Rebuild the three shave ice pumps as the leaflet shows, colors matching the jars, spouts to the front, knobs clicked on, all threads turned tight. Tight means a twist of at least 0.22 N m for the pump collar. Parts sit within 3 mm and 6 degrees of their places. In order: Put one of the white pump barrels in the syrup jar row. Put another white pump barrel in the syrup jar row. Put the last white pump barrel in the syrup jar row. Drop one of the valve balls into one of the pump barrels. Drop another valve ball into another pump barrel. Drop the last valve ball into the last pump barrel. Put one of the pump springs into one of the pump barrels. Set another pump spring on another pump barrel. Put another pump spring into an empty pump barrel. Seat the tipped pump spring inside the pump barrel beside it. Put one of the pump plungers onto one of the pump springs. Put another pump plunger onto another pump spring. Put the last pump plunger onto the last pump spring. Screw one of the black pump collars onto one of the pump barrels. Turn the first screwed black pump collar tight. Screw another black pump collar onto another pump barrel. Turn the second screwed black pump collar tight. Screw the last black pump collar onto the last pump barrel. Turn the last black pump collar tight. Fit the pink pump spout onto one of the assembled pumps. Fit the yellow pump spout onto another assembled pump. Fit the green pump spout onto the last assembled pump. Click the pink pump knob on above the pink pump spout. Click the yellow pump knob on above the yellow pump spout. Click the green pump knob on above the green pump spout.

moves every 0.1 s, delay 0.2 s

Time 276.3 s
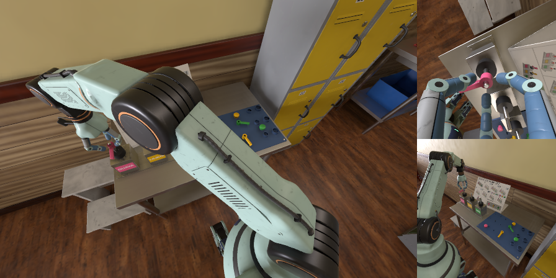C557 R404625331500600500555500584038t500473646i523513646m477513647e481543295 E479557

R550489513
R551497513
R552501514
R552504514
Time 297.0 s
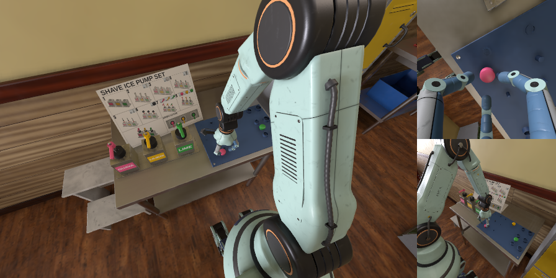C557 R515662346500600500559500581046t500469646i526516646m473515647e528521309 E479557

R500509500t500504500i497498500
R500504500t500504501i497498501m505497500
R500502500t500504500i497498500m505497500
Rt500504500i496498500
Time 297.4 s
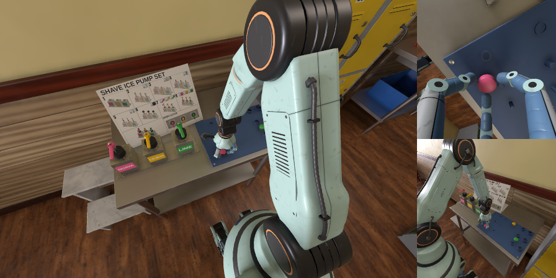C557 R515669346500600500559500581038t500473646i524514646m477513647e526526313 E479557

Rt500505500i495497500m505497500
Rt500505500m505497500
Rt500501500i499499500m502499500
R500499499t500511495i485491492m516491491
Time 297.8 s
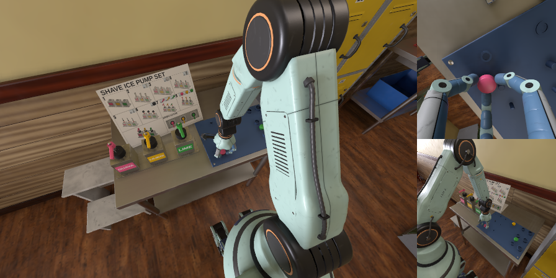C557 R515669346500600500559500581029t500477647i521512647m482510647e526526314 E479557

R500492499t500523487i471483480m529484479
R499482500t500530481i463479470m536479469
R498469500i464480472
R496459499t500528483m535480471
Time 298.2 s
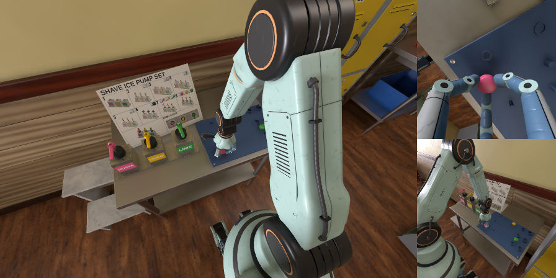C557 R515667346500600500559500581024t500480646i519511646m484509646e526525313 E479557

R492454498i465479472
R487452498
R481453498
R476456497
